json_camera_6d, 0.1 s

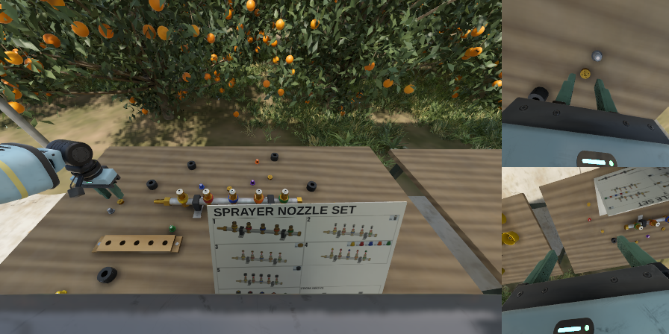R 414 -71 209, 0 69 72, -100 0 0, 110. L -509 105 620, 0 70 72, -100 -1 0, 36. Base. Camera 570, 0 -69 -72
{"right": {"position": [0.414, -0.071, 0.209], "rotation": [0.000, 0.722, -0.692, -1.000, 0.000, 0.001], "gripper": 0.110}, "left": {"position": [-0.509, 0.105, 0.620], "rotation": [-0.007, 0.719, -0.695, -1.000, -0.008, 0.002], "gripper": 0.036}, "base": [0.000, 0.000, 0.000]}

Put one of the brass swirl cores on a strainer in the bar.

{"right": {"position": [0.414, -0.071, 0.209], "rotation": [0.000, 0.722, -0.692, -1.000, 0.001, 0.001], "gripper": 0.110}, "left": {"position": [-0.509, 0.115, 0.631], "rotation": [-0.007, 0.718, -0.696, -1.000, -0.008, 0.002], "gripper": 0.036}, "base": [0.000, 0.000, 0.000]}
